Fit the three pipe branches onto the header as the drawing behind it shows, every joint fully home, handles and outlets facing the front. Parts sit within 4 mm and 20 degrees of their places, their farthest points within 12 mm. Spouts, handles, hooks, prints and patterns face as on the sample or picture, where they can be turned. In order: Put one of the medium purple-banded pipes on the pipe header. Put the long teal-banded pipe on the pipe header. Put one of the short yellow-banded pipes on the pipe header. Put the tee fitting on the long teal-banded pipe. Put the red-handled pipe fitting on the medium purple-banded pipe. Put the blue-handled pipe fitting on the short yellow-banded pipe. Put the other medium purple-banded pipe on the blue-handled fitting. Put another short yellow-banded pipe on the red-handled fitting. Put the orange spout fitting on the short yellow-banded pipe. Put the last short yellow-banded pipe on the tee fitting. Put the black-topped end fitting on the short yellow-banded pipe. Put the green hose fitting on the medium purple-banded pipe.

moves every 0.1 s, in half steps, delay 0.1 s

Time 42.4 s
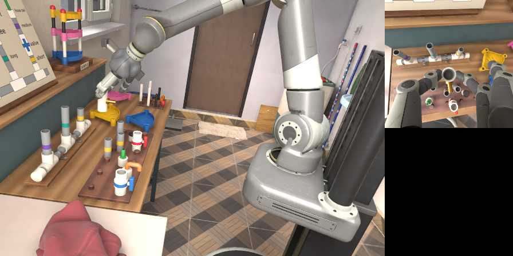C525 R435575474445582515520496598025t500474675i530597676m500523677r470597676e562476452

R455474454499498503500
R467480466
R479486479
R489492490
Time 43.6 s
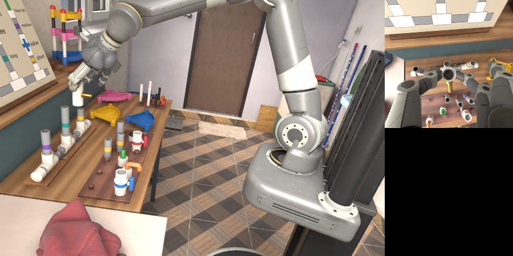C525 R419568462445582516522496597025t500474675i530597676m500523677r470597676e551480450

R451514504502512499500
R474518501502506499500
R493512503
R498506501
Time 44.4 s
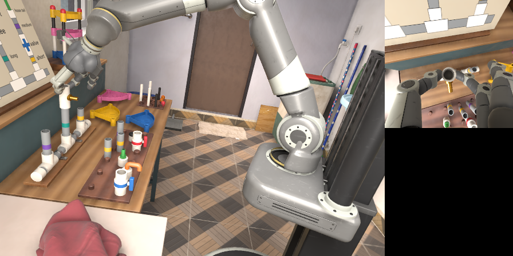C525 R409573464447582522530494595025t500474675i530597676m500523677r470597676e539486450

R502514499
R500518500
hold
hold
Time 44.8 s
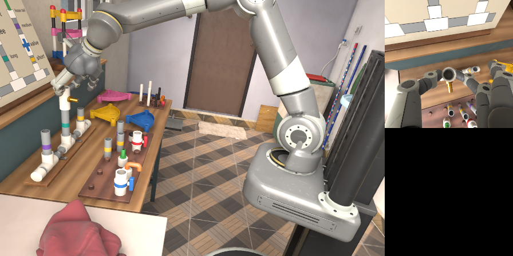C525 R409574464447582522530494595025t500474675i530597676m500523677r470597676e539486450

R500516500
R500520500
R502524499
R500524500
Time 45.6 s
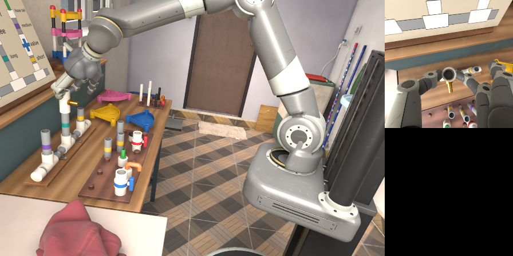C525 R409577464446582522530495595025t500475674i530597676m500523677r470597676e538487450

R501524502
R501526502499502498500
R500526500
R502530499
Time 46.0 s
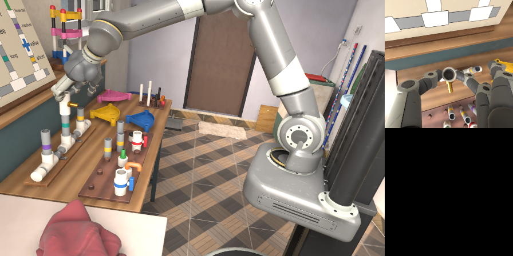C525 R409579464446581522531495595025t500475674i530597676m500523677r470597676e538487450

R501534502
R503536501
R503538501
hold
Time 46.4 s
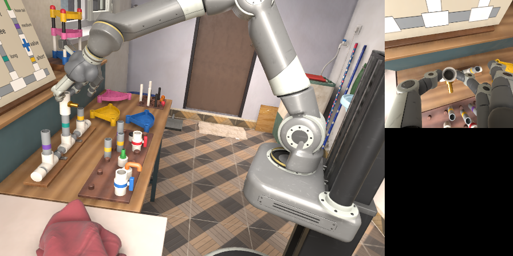C525 R409579463445581522531495595025t500475674i530597676m500524677r470597676e538487449

R500538500
hold
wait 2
R501516502t500513496m500478493
R501500502t500501500m500499500
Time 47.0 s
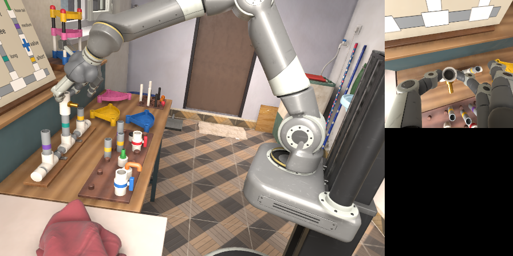C525 R409580463445581522531495595025t500475674i530597676m500524677r470597676e538487449

R498498501t500499500m500501500
Rt500498500m500502500
R500498500t500497500m500502500
R500496500t500491500i500508496m500507500r500508496
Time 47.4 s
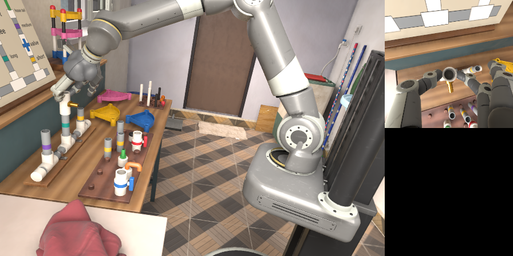C525 R409579464447582522531495595030t500473675i530597676m500526677r470597676e538487449

R506486499t500488500i500516491m500511500r500516491
R515472500t500491501i500520487m500509500r500520487
R531456501t500494501i500516488r500516488
R546452505i500512490r500512490
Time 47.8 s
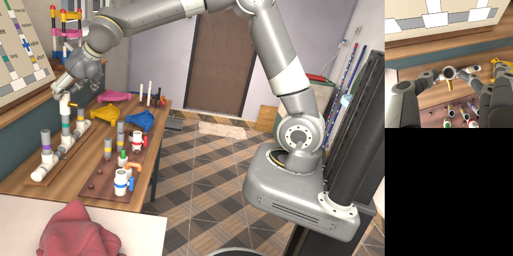C525 R410576463447582522531495595049t500463675i530612668m500536678r470611668e540486449

R567478512
R583512519i500505496r500505496e567468498
R587538522500498500500
R583552524
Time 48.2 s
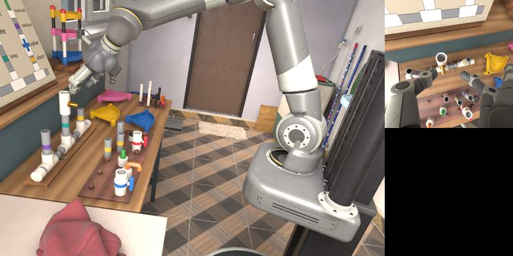C525 R425571466447582522531495595053t500461676i530624658m500538678r470624658e553478447

R578560522497498499500
R579560524
R580558526
R581558523
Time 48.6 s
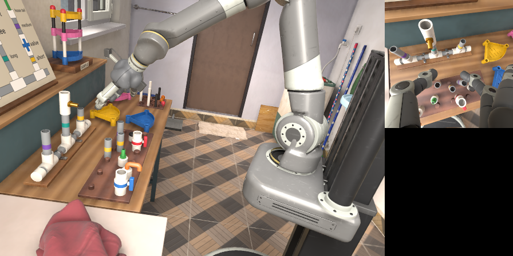C525 R443584471446582520529495596054t500461676i530625657m500538678r470625657e563474446

R578560522
R576560523500498500500
R565556519
R553550516
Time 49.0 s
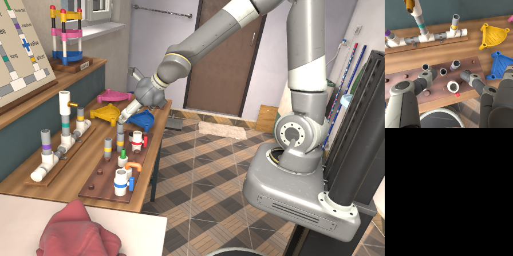C525 R460597476446582520529496596054t500461676i530625657m500538678r470625657e568473444

R533540509
R515530504
R505516502
R500504500
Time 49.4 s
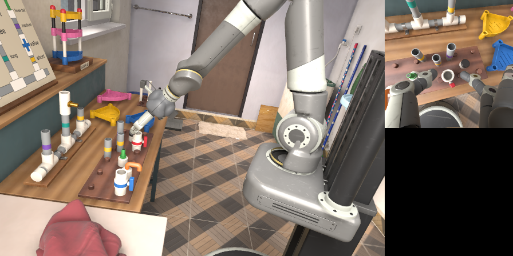C525 R469606478446582519528496596054t500461676i530625657m500538678r470625657e564473441

hold
hold
R500508500t500504500m500497500
R500518500t500505500m500496500
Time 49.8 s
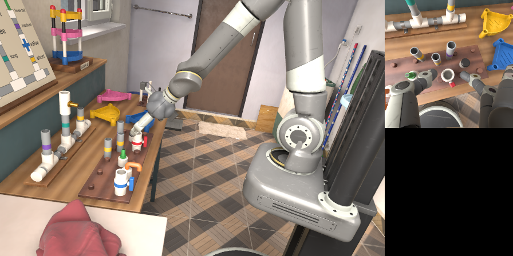C525 R469607478446582520528496596054t500461676i530625657m500538678r470625657e564473441

R500524500
R501522502t500505500m500496500
R501516502t500505500m500496500
R501512502t500505500m500496500
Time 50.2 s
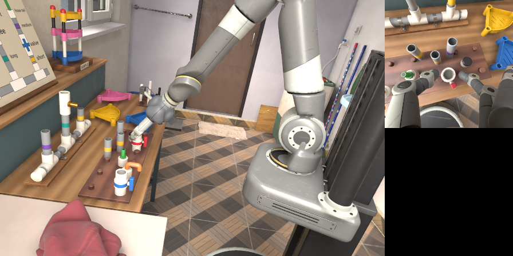C525 R469611478446582520528496596046t500465676i530625657m500534678r470625657e559475440

R501508502t500505500m500496500
R500506500t500505500m500496500
Rt500505500m500496500
Rt500505500m500496500
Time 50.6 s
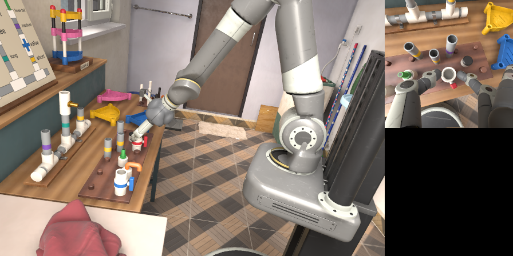C525 R469613479446582520529496596035t500471676i530625657m500529677r470625657e556476439

Rt500505500m500496500
Rt500505498m500493498
Rt500514494i500496503m500476491r500496503
R500496500t500524489i500492506m500462482r500492506
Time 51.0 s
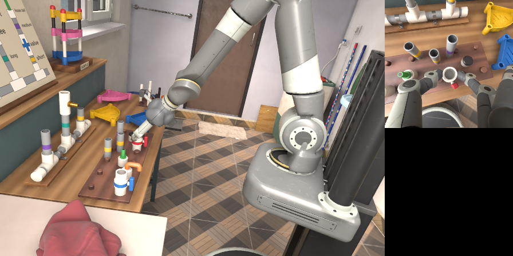C525 R469613479446582520528496596029t500475676i530625657m500527678r470625657e556476439

R500484500t500526488i500493506m500460480r500493506
R500472500t500526489i500492506m500459480r500492506
R501468497i500492506r500492506
R500470500498502501500i500492506r500492506
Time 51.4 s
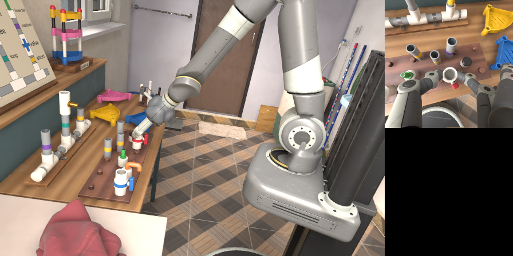C525 R469610479446582520528496596026t500477675i530617664m500525677r470617664e560474440

R500472500i500492505r500492505
R498472501i500492505r500492505
R499474498
R496466495500502500500i500494503r500494503
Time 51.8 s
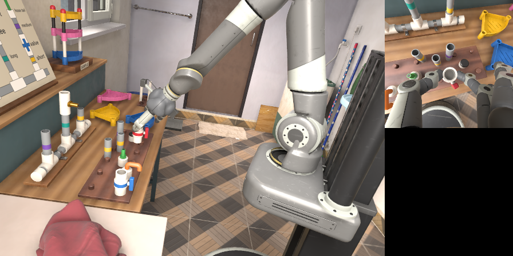C525 R469603479446582520529496595026t500477675i530606671m500525677r470606671e567473442

R487446486500504500500
R477430473500506500500i500496502r500496502
R464438459500508500500i500496502r500496502
R453458444499508498500
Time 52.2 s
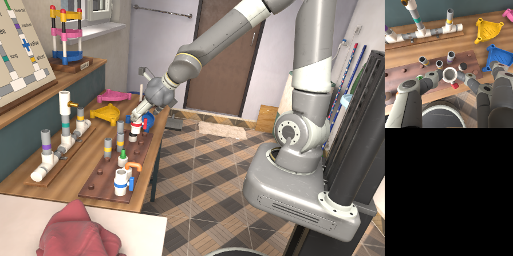C525 R467594477446582522532496595026t500477675i530600674m500525677r470600674e575471440

R443470436499508498500
R436476430500508500500i500497501r500497501
R433482425501510502500
R431484424501510502500
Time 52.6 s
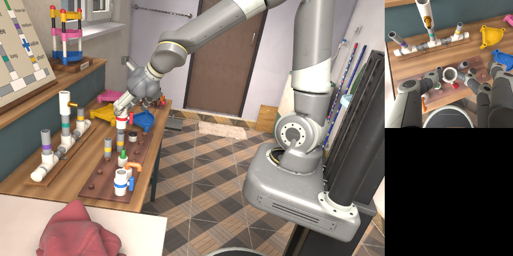C525 R454584462449582525539496592026t500477675i530597676m500525677r470597676e570471438

R431482424500510500500
R432480423500510500500
R432480423501510502500
R433482425501508502500
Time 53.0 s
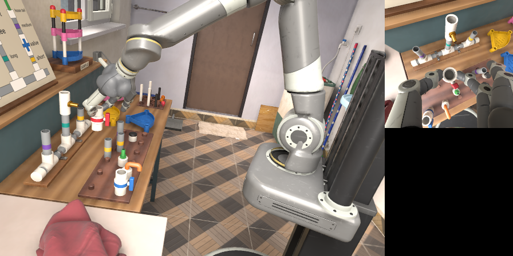C525 R438580445451582530546496588026t500477675i530595676m500525677r470595676e557475438

R437484430500508500500
R443486438498506501500e443528491
R456488452e455524494
R470490467501502502500
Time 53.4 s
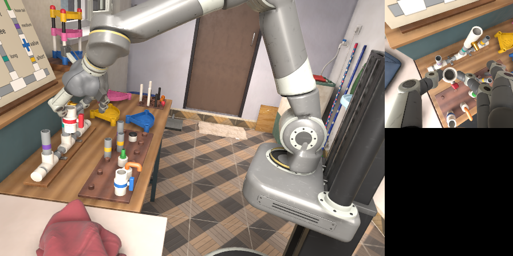C525 R424576429453582533552496585026t500477675i530595676m500525677r470595676e543481435

R483494481
R494498492
hold
hold
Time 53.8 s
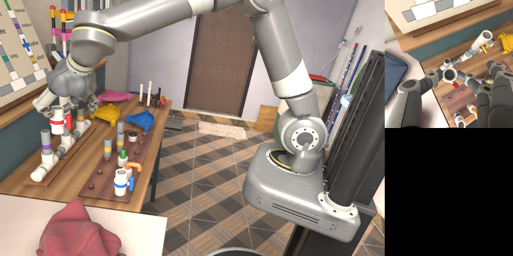C525 R420575424453582534553496585026t500477675i530595676m500525677r470595676e539484433

hold
R485500507
R470502516499502498500
R452506524499506498500
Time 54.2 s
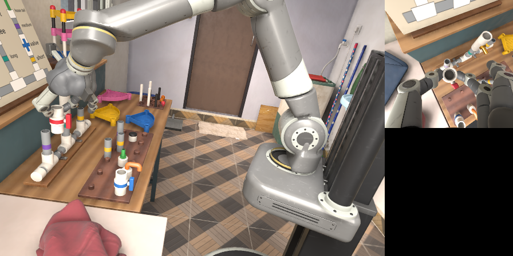C525 R419575425453582533553496585026t500477675i530595676m500525677r470595676e538484434

R444510527499508498500
R457514522499506498500
R475518513
R491512504
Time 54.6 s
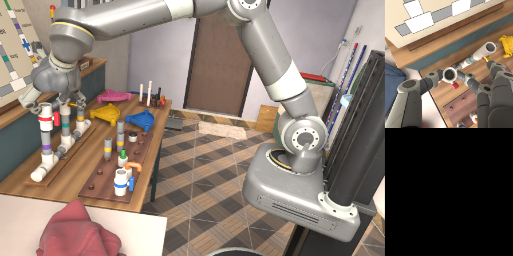C525 R408578430457583535557495582026t500477675i530595676m500525677r470595676e529491434

R500506500
R502506499
R500506500
R500510500
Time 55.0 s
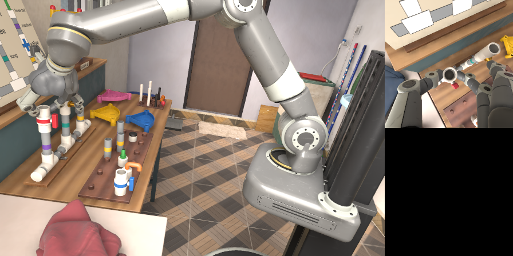C525 R407580431456583535557495582026t500477675i530595676m500525677r470595676e527492434

R500510500
R502512499
R500518500
hold
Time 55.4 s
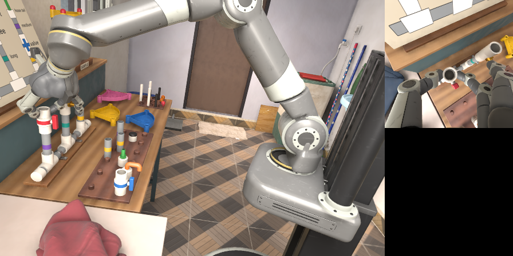C525 R407581431456582535557495582025t500477675i530595676m500525677r470595676e527493434

hold
hold
hold
R502514499
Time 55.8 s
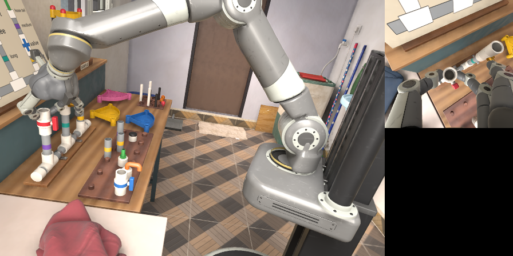C525 R407582431456582535557495582025t500477675i530595676m500525677r470595676e527493434

R502516499
R502518499
R500522500
R500524500
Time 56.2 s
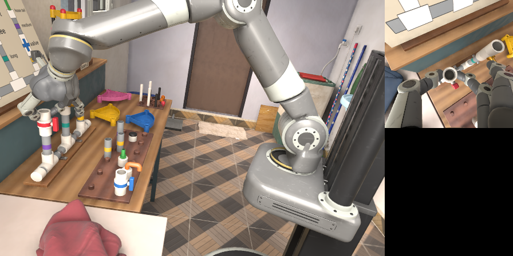C525 R407583431456582535557496582025t500477675i530595676m500525677r470595676e527493434

R503526501
R503526501
R503526501
R502530499
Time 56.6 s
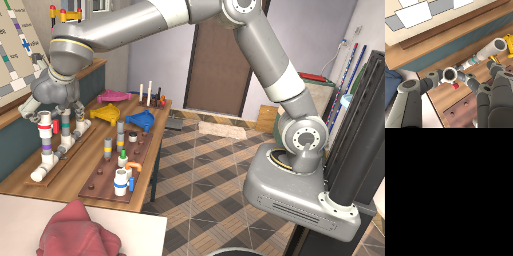C525 R407584431455582535557496582025t500477675i530595676m500525677r470595676e526493434

R500530500
R500530500
R500530500
R502532499e488512508
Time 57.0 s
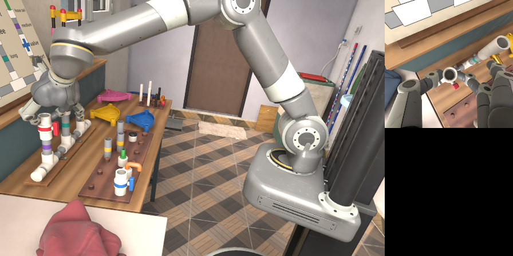C525 R407586431455582535557496582025t500477675i530595676m500525677r470595676e526494434

R503534501
R503536501
hold
hold
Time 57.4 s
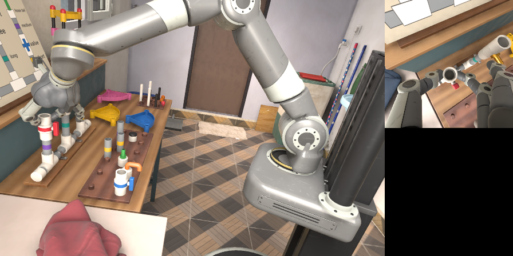C525 R408587431454582535557496582025t500477674i530595676m500525677r470595676e526494435

Re490508492
R500536500e492504477
R502536499e494502468
Re495502465
